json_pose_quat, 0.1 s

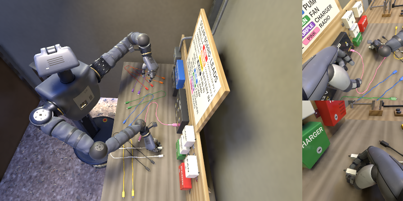R 639 65 13, 57 33 -75, 50 -86 0, 4, tips 16 34 123, 16 62 124, 6 43 72, -10 40 64, -21 39 58. L 387 286 363, -7 -25 -96, -97 26 0, 24, tips 15 -20 125, 16 -74 126, 6 -44 74, -10 -41 66, -21 -39 60. Base. Camera 723 -299 1116, -25 50 -83, 86 51 5
{"right": {"position": [0.639, 0.065, 0.013], "rotation": [0.094, -0.904, -0.242, -0.339], "gripper": 0.004, "thumb": [0.016, 0.034, 0.123], "index": [0.016, 0.062, 0.124], "middle": [0.006, 0.043, 0.072], "ring": [-0.010, 0.040, 0.064], "little": [-0.021, 0.039, 0.058]}, "left": {"position": [0.387, 0.286, 0.363], "rotation": [0.104, 0.604, -0.786, 0.082], "gripper": 0.024, "thumb": [0.015, -0.020, 0.125], "index": [0.016, -0.074, 0.126], "middle": [0.006, -0.044, 0.074], "ring": [-0.010, -0.041, 0.066], "little": [-0.021, -0.039, 0.060]}, "base": [0.000, 0.000, 0.000]}

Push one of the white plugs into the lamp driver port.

{"right": {"position": [0.638, 0.065, 0.010], "rotation": [0.094, -0.905, -0.243, -0.338], "gripper": 0.000, "thumb": [0.017, 0.047, 0.119], "index": [0.018, 0.049, 0.120], "middle": [0.006, 0.043, 0.070], "ring": [-0.010, 0.040, 0.062], "little": [-0.021, 0.039, 0.055]}, "left": {"position": [0.388, 0.287, 0.362], "thumb": [0.015, -0.019, 0.125], "ring": [-0.010, -0.041, 0.065]}}
